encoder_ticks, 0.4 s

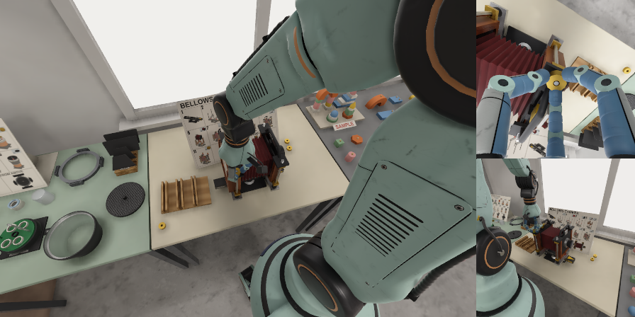R joints -7 0 135 -1 39 -68, 307 40 255, 0 1 -100, 25 97 1, 19, tips 0 -17 146, 17 8 146, -15 9 146. Torso joints 310. Base. Camera 32 177 771, 50 -26 -83, -46 -89 0
1966,2048,3586,2041,2497,1278,19,0,-17,146,17,8,146,-15,9,146,310,0,0,2048

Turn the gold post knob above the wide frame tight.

1966,2049,3583,2039,2502,1303,4,0,-11,143,7,5,142,-8,4,142,310,0,0,2048
